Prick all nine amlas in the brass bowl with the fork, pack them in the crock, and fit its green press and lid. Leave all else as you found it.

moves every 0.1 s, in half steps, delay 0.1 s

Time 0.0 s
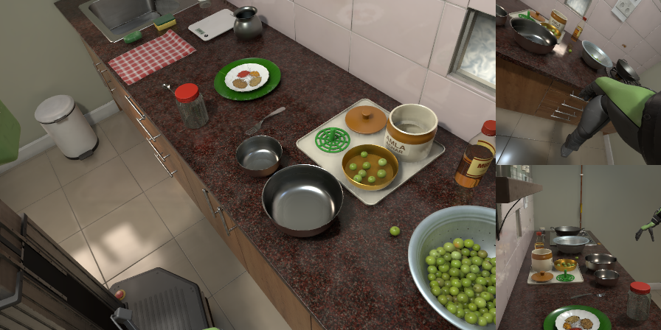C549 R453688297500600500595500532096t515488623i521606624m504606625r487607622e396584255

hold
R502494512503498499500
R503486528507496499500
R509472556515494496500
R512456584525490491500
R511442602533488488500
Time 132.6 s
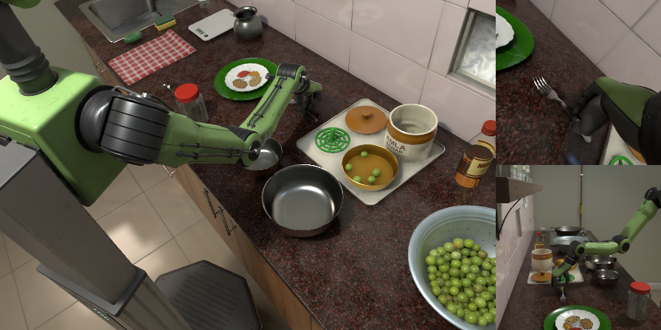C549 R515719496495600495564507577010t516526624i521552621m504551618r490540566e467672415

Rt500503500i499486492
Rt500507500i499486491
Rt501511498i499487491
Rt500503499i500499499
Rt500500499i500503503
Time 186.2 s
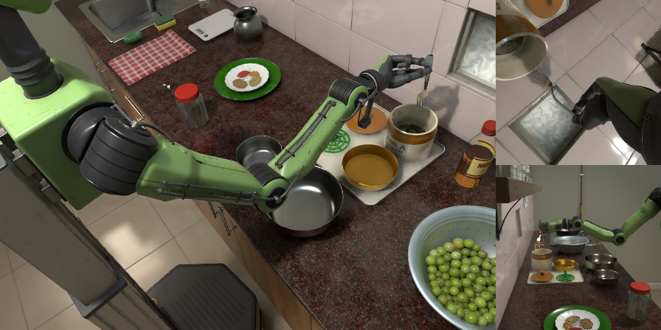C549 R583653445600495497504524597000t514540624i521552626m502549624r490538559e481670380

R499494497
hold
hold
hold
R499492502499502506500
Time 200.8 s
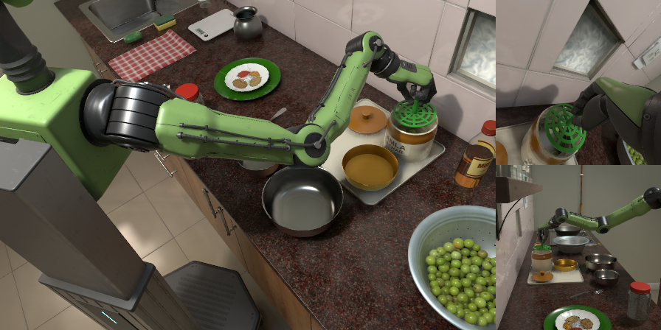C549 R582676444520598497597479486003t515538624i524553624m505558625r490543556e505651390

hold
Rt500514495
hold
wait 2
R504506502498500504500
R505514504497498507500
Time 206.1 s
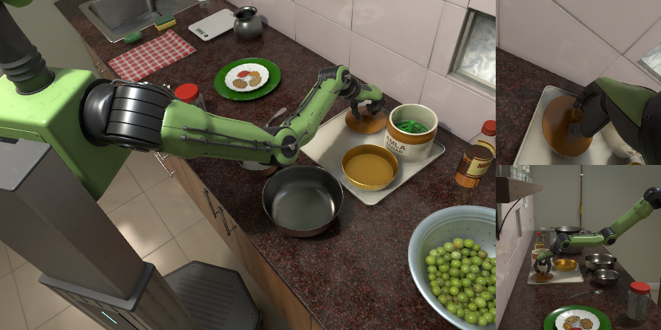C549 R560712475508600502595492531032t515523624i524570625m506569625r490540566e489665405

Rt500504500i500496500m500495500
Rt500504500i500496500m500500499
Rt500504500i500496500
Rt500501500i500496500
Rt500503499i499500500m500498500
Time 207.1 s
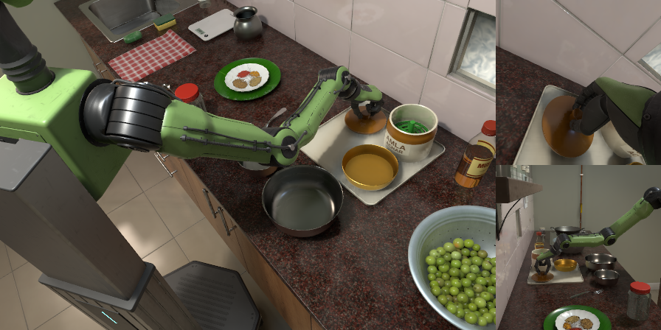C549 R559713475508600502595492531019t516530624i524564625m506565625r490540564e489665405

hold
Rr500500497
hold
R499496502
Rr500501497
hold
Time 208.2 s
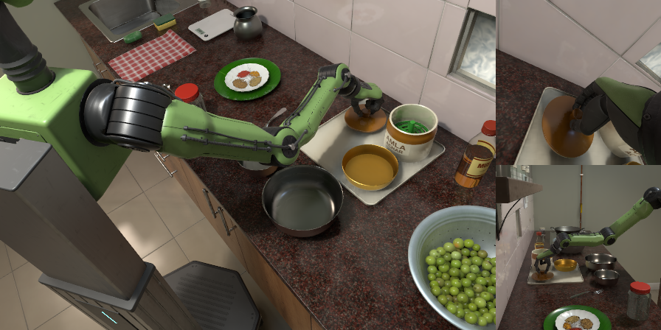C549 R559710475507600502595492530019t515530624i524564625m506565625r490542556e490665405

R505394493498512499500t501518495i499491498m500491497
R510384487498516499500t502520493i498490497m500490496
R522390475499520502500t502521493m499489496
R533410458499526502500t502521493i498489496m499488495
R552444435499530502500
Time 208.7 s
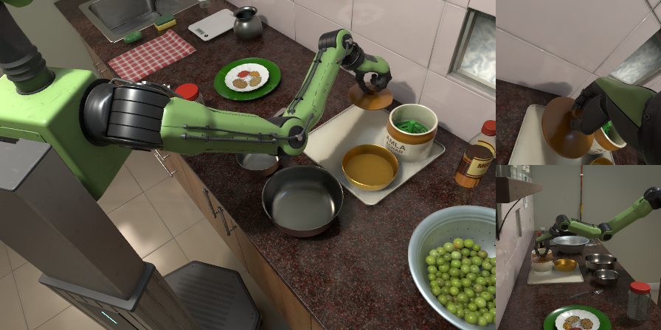C549 R562684472508600501598492518017t515531624i524563625m506564625r490543556e496658407

R565474419497534501500
R572490407497538501500
R573498405500538500500
R565502415501534498500
R552504429502526496500
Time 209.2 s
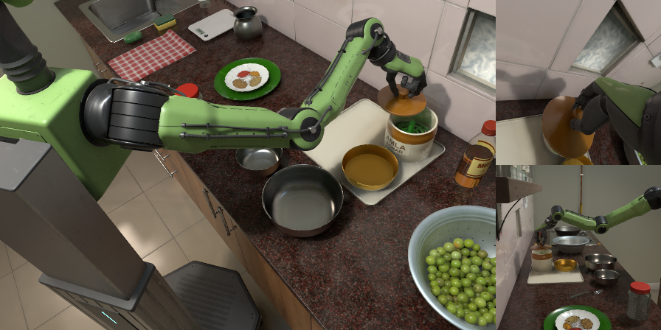C549 R579677452506600497599494486017t515531624i524562625m505564625r490543556e504648402

R530504454502516496500
R511506479501508498500
R501504492
R500500496
R499498497501500498500
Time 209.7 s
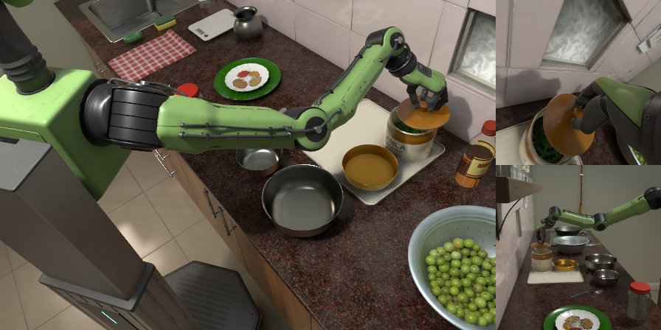C549 R587679441507600498596493473014t516533623i524561624m505563625r490543556e506646398

hold
hold
R498496499500500500500t501518494
R497498501
R494500504499498502500
R490504509
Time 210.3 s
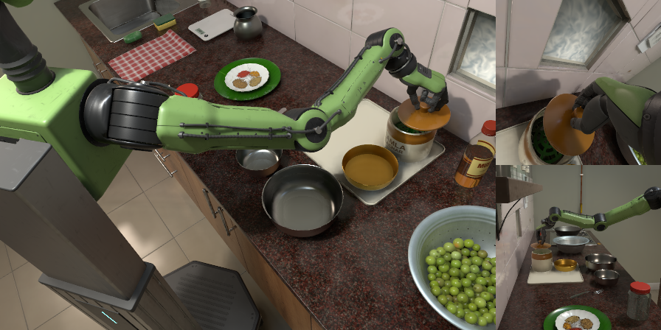C549 R587679441508600498596492472014t516533623i524561624m505563625r490543556e506646398

R485510515500498504500
R483514519499496506500
R487516514
R491516507499498502500
R495518502
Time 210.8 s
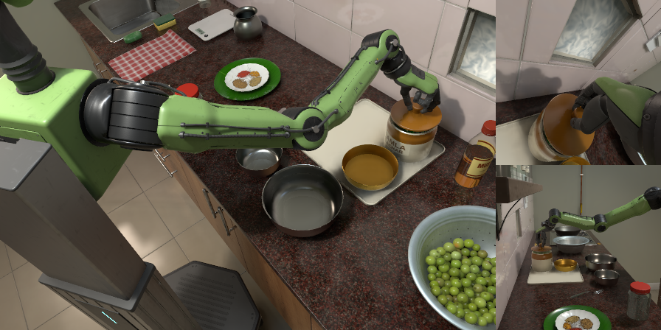C549 R584683445504600497597496475014t516533623i524561624m505563625r490543556e505647400

R497516501
R500514500500500500500
R500508500
hold
R497500501
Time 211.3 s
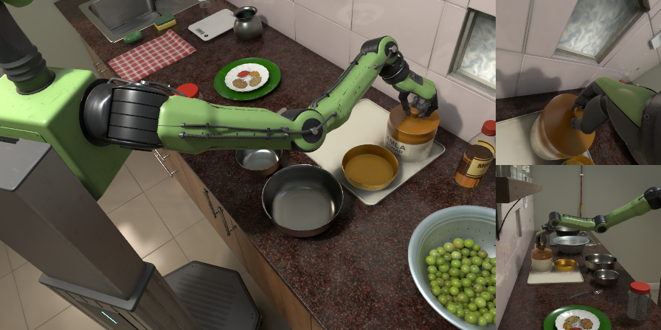C549 R584687445503600498597496475014t516533623i524561624m505563624r490543556e504649400

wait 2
R500500500t500513496i499493498m500492497
R500498500t500505499i500498499m500497499
R500494500t500499500i500501500m500501500
R500486500t500498500i500502500m500502500
R500468500t500497500i500503500m500503500
R499452502t500497500i500504500m500504500
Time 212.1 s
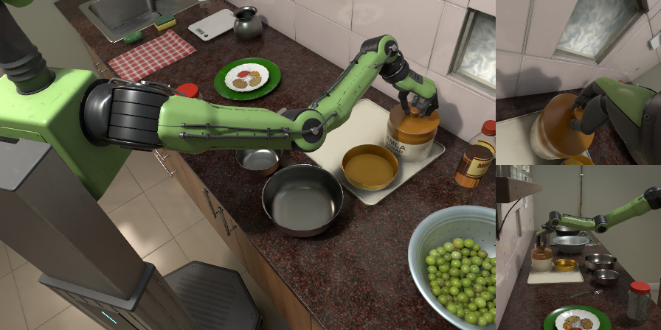C549 R583686445503600497597496475019t516530624i524563625m505565625r490543556e504649400

R494438504t500487500i500514501m500512500r500498504
R482432506501500498500t500478500i499522501m501521500r500497506
R464434513500498496500m501517500r500498507
R443438521501496494500r500499506
R422448525502494490500r500500504
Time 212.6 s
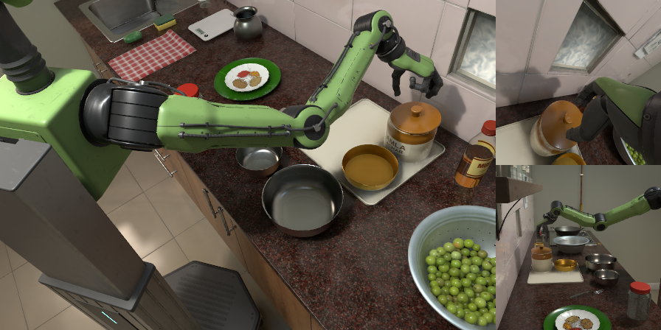C549 R578669447506600498597493476061t515509624i523586626m506586625r490541562e506646400

R409456524505492489500r500500503
R405464523507490490500
R412472519508490492500
R431482514506492496500
R457490510503494497500
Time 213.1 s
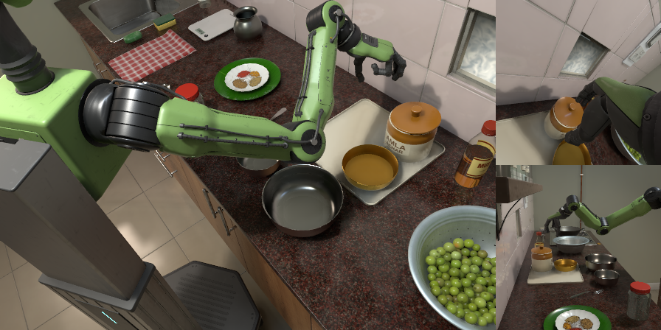C549 R556659452516599504597485483065t515506624i523587626m506587625r490541566e503653395

R478496506
R490498502502500501500
hold
hold
hold
hold
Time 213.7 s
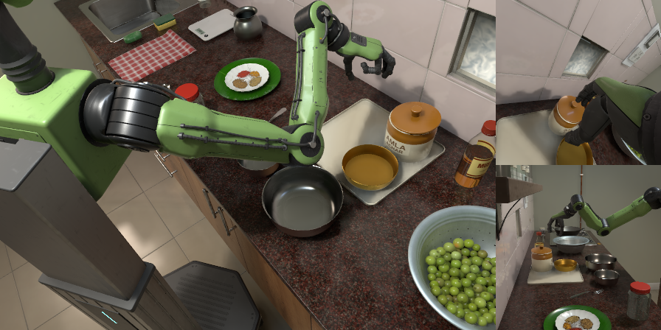C549 R552658453517598505597484484065t515506624i523587626m506587625r490541566e502654394

hold
R500502500
hold
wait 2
R514506497497500501500t500506500i500493500m500495500
R534514493495502502500i500491500
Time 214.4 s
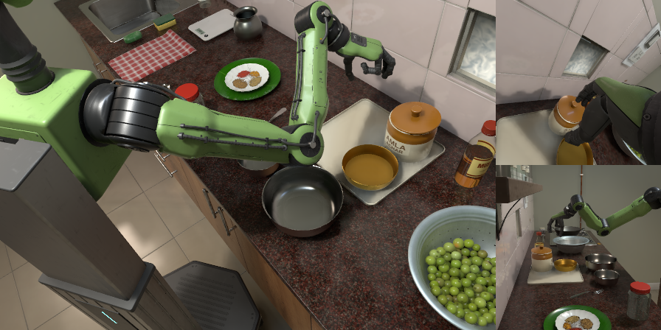C549 R552658453517598505598484484065t515506624i523587626m506587625r490541566e502654394

R563526486491506505500t499506500i500496500m500495500
R586538478492510509500t499505500i500496500m500495500
R600546475493510510500t500503500i500499500m500499500
R601548473496508509500t501509499i500494499m500496499r500500499
R585550473500506504500t500502500i500499500m500499500r500499500
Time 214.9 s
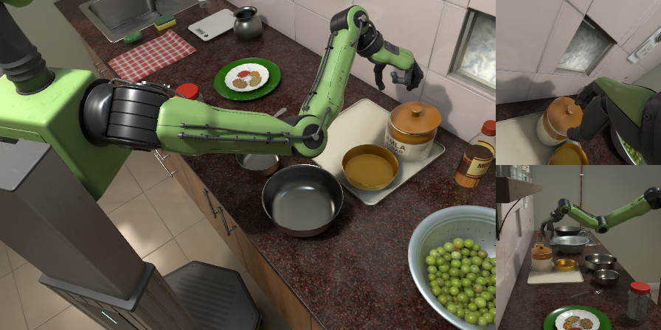C549 R572667448509600497597490479050t515514624i523579626m506580625r490541566e504650397

R563548479502504501500t500510499i500495499m500494499r500500499
R538536488t499497501i500502500m500500501r500500501
R516524494
R503514499t500495501
R500508500
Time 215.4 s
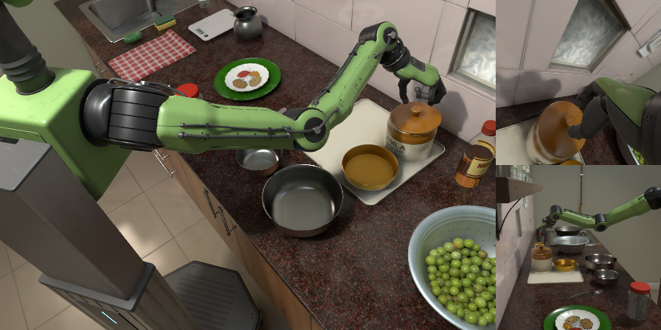C549 R584677445508600498597492476046t515517624i523578625m506578625r490540566e506647399

hold
R500500500500500500500
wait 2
R500514500t500506500i500495500m500495500
R500528500
R500532500t500506500m500495500
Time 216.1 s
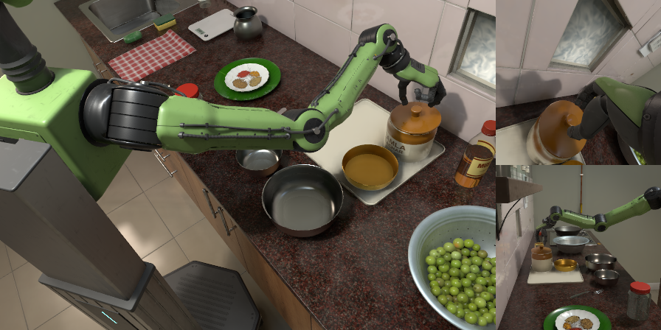C549 R584678445508600498597492476045t515517625i523577625m506577626r490541566e505647398

R500528500500498500500t500505500i500496501m500494500
R500520500t500505500i500496501m500495500
R498512499t500505500i500495500m500494500
Rt500505500i500493500m500494500
Rt500505500i500493500m500494500
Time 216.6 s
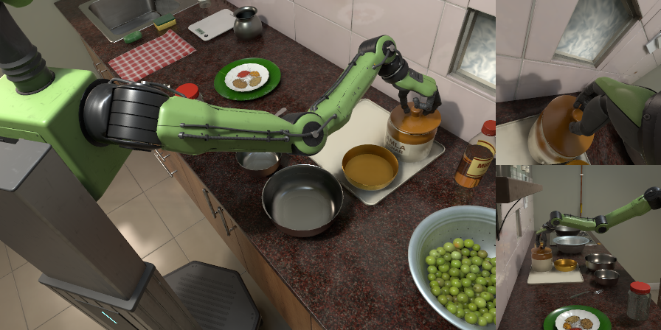C549 R584685444508600498597492477028t515526625i523570626m506568626r490541566e504649398

R500500500t500505500i500494500m500494500
Rt500500499i500493499m500500499
Rt500503499i500497499m500498499
Rt501512496i500495498m500494497r500500499
Rt502522494i499493498m500490497r500500497
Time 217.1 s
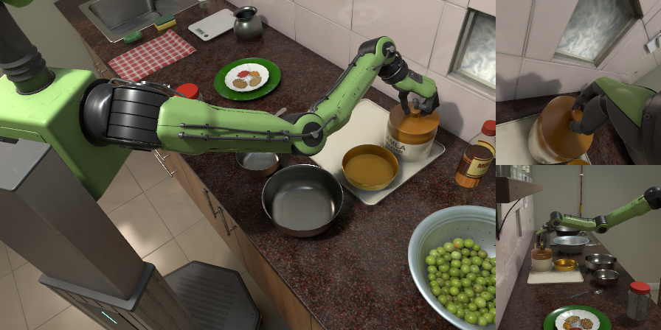C549 R584685444508600498597492477022t515526625i524562626m506565626r490541566e504650398

Rt502521494i499492498m500491497
Rt501519495r500500497
Ri498491497m499490496r500500497
hold
Rr500500497
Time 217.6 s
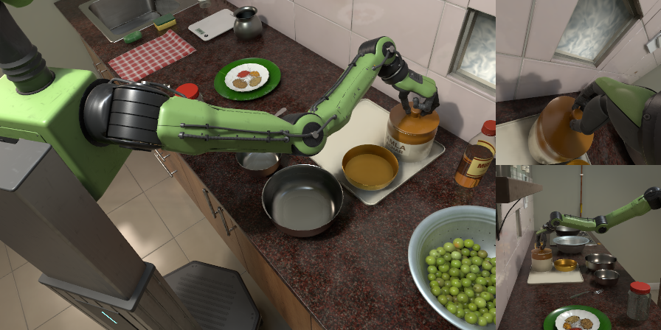C549 R584685444508600498597492477019t515529624i524562626m507564626r490541562e504650398

Rt502519494r500500497
Ri499491497
R497496501r500501497
R497494501
hold
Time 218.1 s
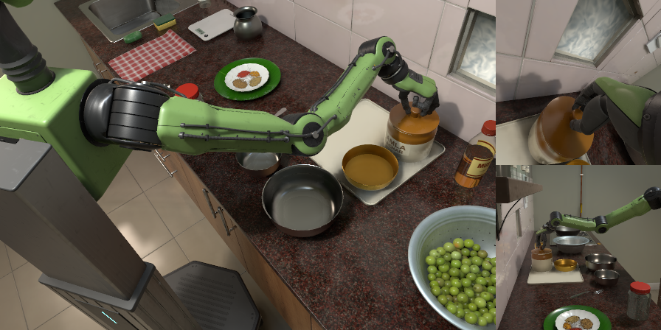C549 R584685444508600498597492477018t515529624i524562626m506564626r490541558e504650398

Ri498491497m500490496r500501499
hold
hold
R497492501
R496486500
R496482500500502500500
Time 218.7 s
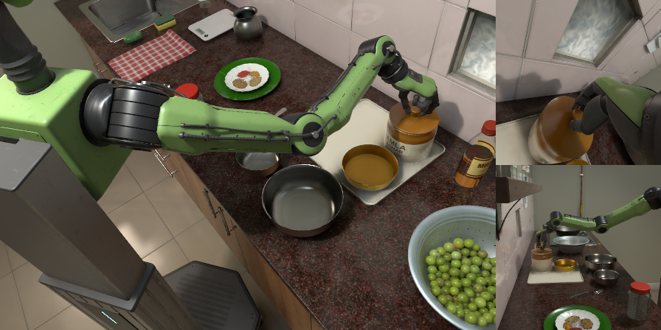C549 R584685445508600498597492477018t515529624i524562626m506564626r490542556e504650398

R498484499
R498488499t503521493i498489496m500489495r500501499
R497492501t503524492i498488496m500488495
R497494501
Rm499488495
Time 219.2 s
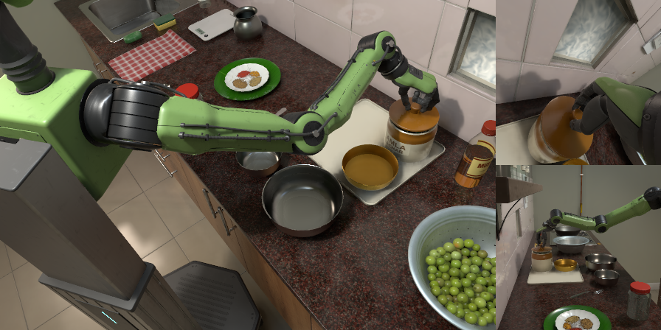C549 R584682445508600498597492476018t515530624i524562625m507564625r490543556e505649398

hold
hold
hold
hold
R498498499
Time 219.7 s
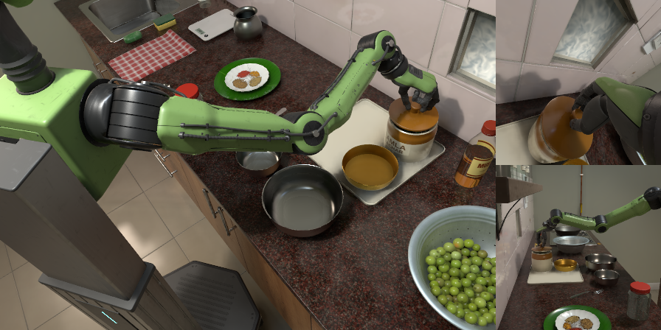C549 R584682445508600498597492476017t516530624i524562625m506564625r490543555e505649398

hold
R500498500
R500498500
hold
hold
R497498501497492497500
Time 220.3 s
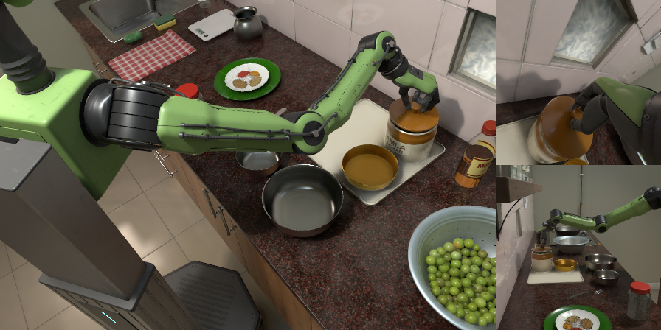C549 R584682445508600498597492476017t516530624i524561625m506564625r490543555e505649398

R497502501492484492500
R498506499493482491500
R497510501494486493500
R499514502497492497500
R499516502
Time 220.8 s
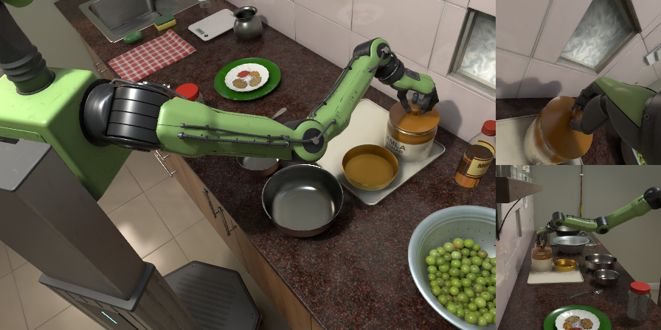C549 R584684445513599494598486489017t516530624i524561625m506564625r490543555e504651395

R499512502500498500500
R498506499
R498504499
hold
hold
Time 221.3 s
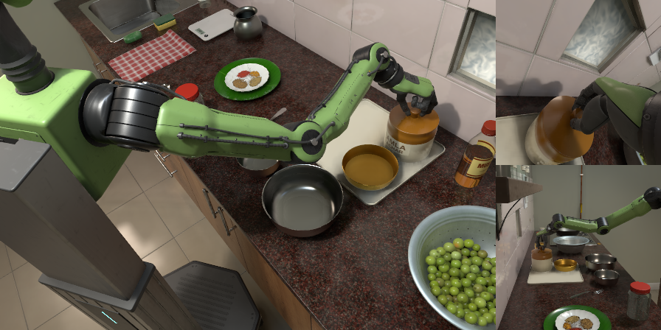C549 R584686445514599494598486490015t516532624i524561625m506564625r490543555e503652394

R500498500
hold
hold
hold
R498498499500500500500t502520493m500487495
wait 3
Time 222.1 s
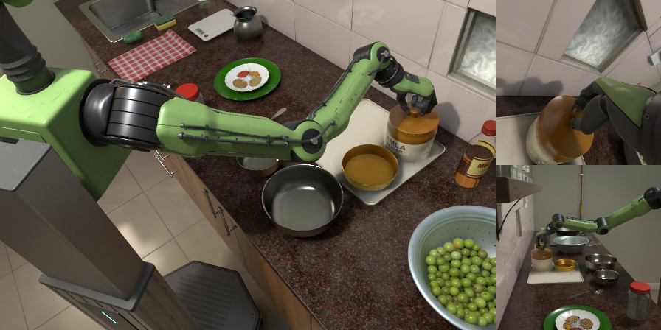C549 R584687445513599494599487490015t516532624i524561625m506563626r490543555e503652395

hold
Rt501510497i499494498m500494497
Rt501500500i500499500m500499500
Rt500498500i500502500m500501500
R500500500t500498500i500503500m500503500
R500500500t500497500i500504500m500504500
Rt500492500i500509500m500508499r500499503
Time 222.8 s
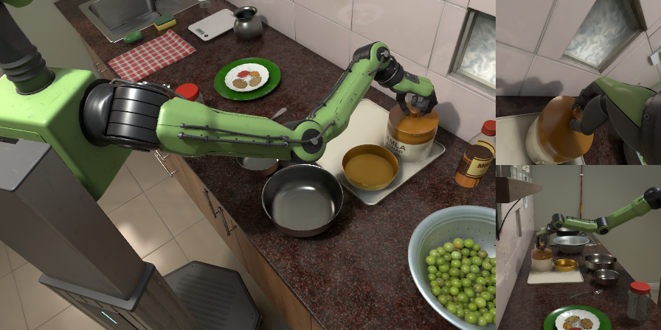C549 R584686445513599494599486490020t516529624i525563625m507565626r490543555e503652395

Rt499484500i499514500m500513499r500499505
Rt499487500r500499505
Rt499490500m500506500r500499505
Rt500497500r500499505
Rt500501500r500499505
